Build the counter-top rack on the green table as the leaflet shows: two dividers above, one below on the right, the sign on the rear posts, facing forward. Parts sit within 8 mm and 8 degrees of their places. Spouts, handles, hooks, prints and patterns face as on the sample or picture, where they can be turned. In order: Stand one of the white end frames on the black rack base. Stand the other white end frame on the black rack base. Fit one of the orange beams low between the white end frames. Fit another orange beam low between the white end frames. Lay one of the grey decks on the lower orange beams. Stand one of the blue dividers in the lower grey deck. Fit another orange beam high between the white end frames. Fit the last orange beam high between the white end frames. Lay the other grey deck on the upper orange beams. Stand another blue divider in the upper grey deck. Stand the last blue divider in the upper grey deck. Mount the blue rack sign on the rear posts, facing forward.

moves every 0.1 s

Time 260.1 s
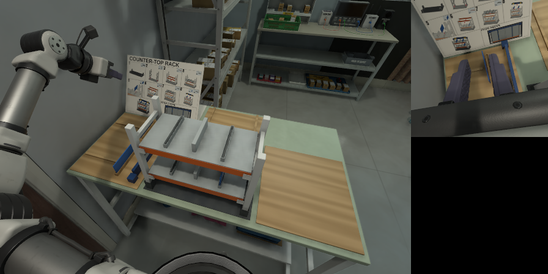C545 R427578403524566571595500468027e418573277 E498545

hold
hold
R500507503
R501515506
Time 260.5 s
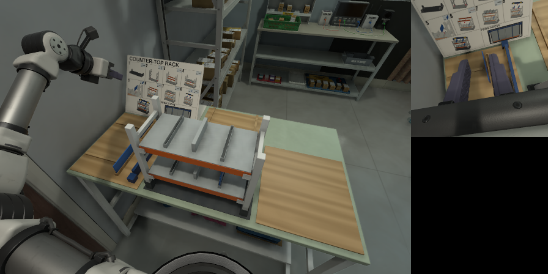C545 R427579403524566571595500468027e418573278 E498545

R502529512
R503540517
R503549520499499500500
R503551520498498501500
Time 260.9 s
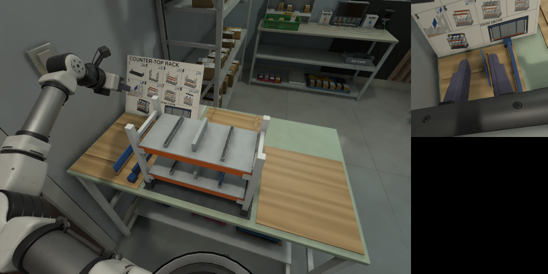C545 R428596410523567571595500469027e419580281 E498545

R503553519497498501500
R504554519497498501500
R502553519498498501500
R502553519498497501500
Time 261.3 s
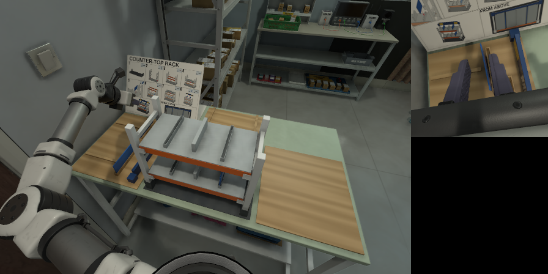C545 R430615417521570569596500471027e423588287 E498545

R503553519
R503551518
R503546516499499500500
R503538514
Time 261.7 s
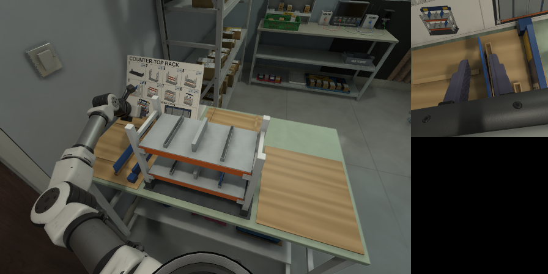C545 R431637425519571568596499473027e429596294 E498545

R502526510
R501517506
R500507503
hold
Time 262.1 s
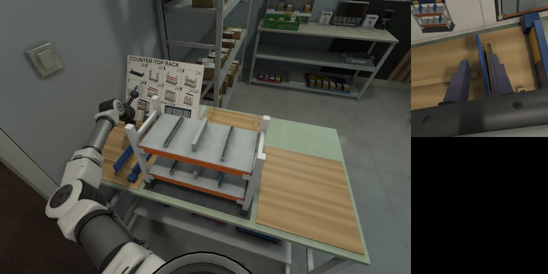C545 R432644427519571568596500473027e433599298 E498545

hold
hold
R501505502
R502512505
R503520508500500501500
